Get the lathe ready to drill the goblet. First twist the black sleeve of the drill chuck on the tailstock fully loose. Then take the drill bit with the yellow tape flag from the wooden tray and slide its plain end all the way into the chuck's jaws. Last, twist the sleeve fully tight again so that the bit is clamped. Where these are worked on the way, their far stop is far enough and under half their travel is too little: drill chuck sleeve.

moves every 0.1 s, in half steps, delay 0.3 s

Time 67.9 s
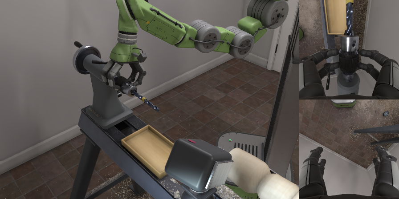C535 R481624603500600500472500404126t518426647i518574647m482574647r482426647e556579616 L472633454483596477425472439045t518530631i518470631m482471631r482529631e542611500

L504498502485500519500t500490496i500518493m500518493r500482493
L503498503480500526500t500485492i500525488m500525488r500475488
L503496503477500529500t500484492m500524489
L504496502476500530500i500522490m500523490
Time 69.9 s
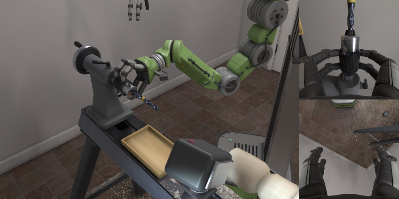C535 R481624603500600500472500404126t518426647i518574647m482574647r482426647e556579616 L470631453428509432493400494038t518528632i518474628m482474628r482528631e572672520

L506494500471500534500
L507494502473500533500i500517497m500517497r500473482
L508494503476500530500m500516499
L508494503477500529500t501481486i500515498m500515500
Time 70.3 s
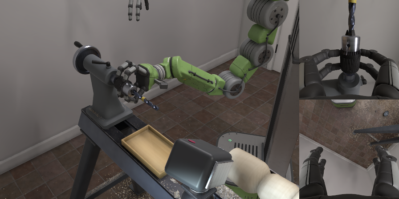C535 R481624603500600500472500404126t518426647i518574647m482574647r482426647e556579616 L470631453429482432514402511039t518529634i518474626m482475627r482529633e578678522

L510494505479500527500
L510494505482500522500i500514500m500514502r500472480
L510494505488500519500
L512498508t499483489i500519493m500519491r500474484
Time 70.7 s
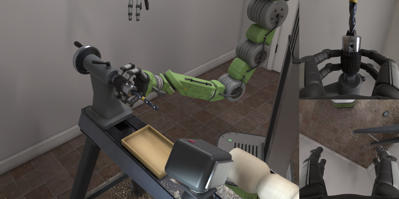C535 R481624603500600500472500404126t518426647i518574647m482574647r482426647e556579616 L470630452434460437531408525038t518530634i518476626m482476625r482529634e579681522

hold
hold
hold
L514500509496500504500t500488492i500518493m500519492r500476485
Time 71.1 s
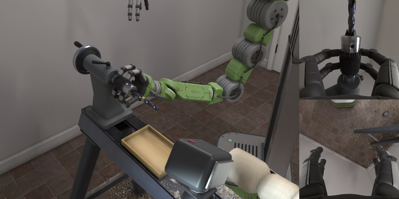C535 R481624603500600500472500404126t518426647i518574647m482574647r482426647e556579616 L469629452437450441539414532037t519528633i518475628m482475629r482527633e577681521

Lt500489495i500515498m500516497r500479492
Lt500500507i500500513m500500512r500494506
Lt501523515i500473522m500473521r500522516
Lt501536512i500458517m500458517r500537512
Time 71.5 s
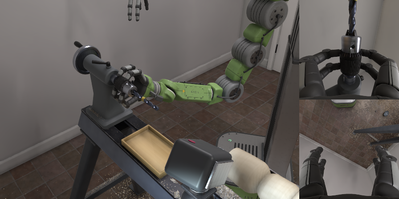C535 R481624603500600500472500404126t518426647i518574647m482574647r482426647e556579616 L469629452438449441540414532037t518528633i518476627m482476628r482527633e577681520

L504498502t500535506i500458506m500458506r500540505
Lt500523499
Lt500512498i500488498m500487498r500514498
Li500495499r500507499
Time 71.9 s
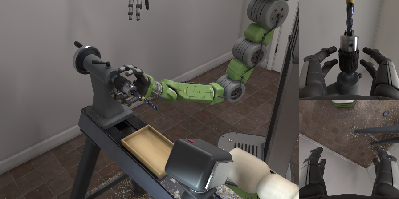C535 R482624604500600500472500404126t518426647i518574647m482574647r482426647e556579616 L471629453438447442541415533081t518549648i518453648m482453648r482546649e578682521

L504496502m500498499
Lt500493500i500503500m500503500r500497500
Lt500494500i500505500m500505500r500495500
L504496502501500499500m500504500
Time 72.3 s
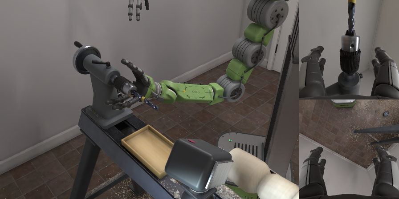C535 R481624603500600500472500404126t518426647i518574647m482574647r482426647e556579616 L470630453438447442541415534126t518574647i518427647m482426647r482574647e578681521

L503496500503500497500t500497499i500504499m500504499r500496499
L504496502504500496500i500504500m500504500r500496500
L506498503505498493500i500505500m500504500r500496500
L506498503506498492500t500497500i500505500m500505500r500495500
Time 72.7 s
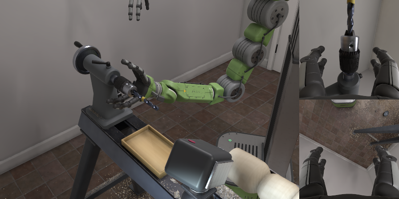C535 R481624604500600500472500404126t518426647i518574647m482574647r482426647e556579616 L471629453438447442541415533121t518568647i518431647m482431647r482569647e578681521

L506496503509500492500i500505500
L505498506509500489500t500497500i500505500m500504500r500496500
L508496506509500489500t500497500i500505500m500504500r500496500
L508498506511500488500t500497500i500505500m500504500r500496500
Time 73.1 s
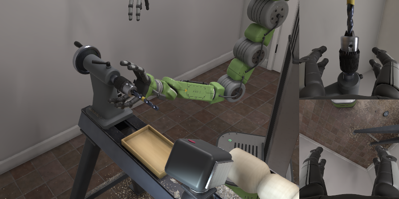C535 R481624603500600500472500404126t518426647i518574647m482574647r482426647e556579616 L471629453436452439537412530112t518565646i518437647m482436647r482564647e579682522

L507500507512500486500t500497500i500505500m500504500r500496500e501502504
Re503500500 L508500509512500484500t500497500i500505500m500504500r500496500
L507498507512500484500t500497500i500505500m500504500r500496500
L508498506512500484500t500496500i500505500m500505500r500496500
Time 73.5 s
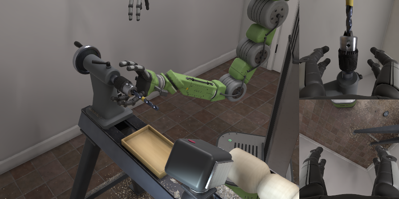C535 R481624603500600500472500404126t518426647i518574647m482574647r482426647e556579616 L472630454433462436530408524102t518560647i518443647m482441647r482559647e580681523

L508498506514500485500t500496500i500505500m500505500r500495500
L507498505514500485500t500496500i500505500m500505500r500495500
L504496502511500485500t500496500i500505500m500505500r500495500
L501496501511500485500t500496500i500505500m500505500r500495500
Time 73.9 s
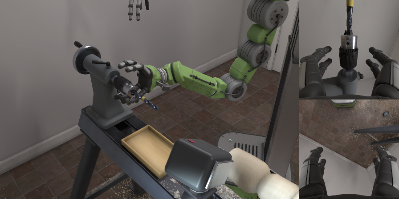C535 R481624603500600500472500404126t518426647i518574647m482574647r482426647e556579616 L473630455430476433519403515092t518556647i518448647m482446647r482555647e580681523

L504494502511500488500t500496500i500505500m500505500r500495500
L504494502509500489500t500496500i500505500m500505500r500495500
L504496502508500490500t500496500i500505500m500505500r500495500
L503496503506500492500t500496500i500505500m500505500r500495500
